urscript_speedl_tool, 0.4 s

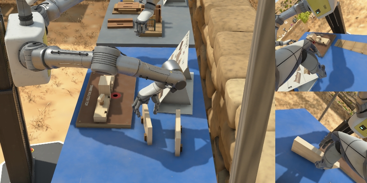R 31 1040 1436, -1 100 0, -99 -1 -10, 58, tips 12 13 134, 26 88 136, 7 87 136, -11 43 71. L 12 950 2092, 0 100 0, 55 0 84, 19, tips 16 -25 122, 17 -76 124, 7 -47 80, -11 -44 71. Camera 1923, -1 54 84, 100 1 0

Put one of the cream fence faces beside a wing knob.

speedl(in_tool([0.000, 0.000, 0.011, 0.00, 0.00, 0.00]), a=5) # right
rq_move(158) # right
set_thumb([0.001, 0.012, 0.000]) # right
set_index([0.000, -0.016, 0.000]) # right
set_middle([0.000, -0.018, 0.000]) # right
set_ring([0.000, 0.000, 0.000]) # right
speedl(in_tool([0.000, 0.000, 0.000, 0.00, 0.00, 0.00]), a=5) # left
rq_move(207) # left
set_thumb([0.000, 0.000, 0.000]) # left
set_index([0.000, 0.000, 0.000]) # left
set_middle([0.000, 0.000, 0.000]) # left
set_ring([0.000, 0.000, 0.000]) # left
